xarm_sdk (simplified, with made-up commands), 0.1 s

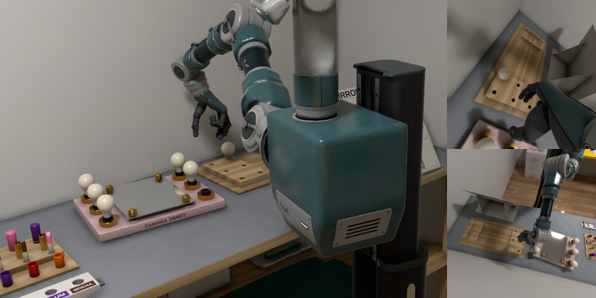R 7 -764 153, 26 2 -97, -96 -7 -26, 61, tips 15 9 124, 23 85 125, 6 85 125, -10 40 66, -21 39 59. Base. Camera 510 845 677, -31 -90 -32, -94 34 -7
arm.set_servo_cartesian([7.1, -763.6, 153.5, -165.0, 0.4, -86.0])
arm.set_gripper_position(537)
arm.move_thumb(14.7, 9.1, 124.0)
arm.move_index(23.4, 84.7, 125.1)
arm.move_middle(6.2, 84.7, 125.0)
arm.move_ring(-10.1, 40.3, 66.3)
arm.move_little(-21.1, 39.4, 59.4)
base.move(0.0, 0.0, 0.0)

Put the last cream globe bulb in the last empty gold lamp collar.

arm.set_servo_cartesian([-34.9, -804.6, 150.7, -165.9, -0.2, -61.5])
arm.set_gripper_position(541)
arm.move_thumb(14.4, 8.8, 124.1)
arm.move_index(23.3, 84.6, 125.1)
arm.move_middle(6.2, 84.6, 124.9)
arm.move_ring(-10.1, 40.3, 66.4)
arm.move_little(-21.5, 39.3, 58.9)
base.move(0.1, 0.0, 0.0)
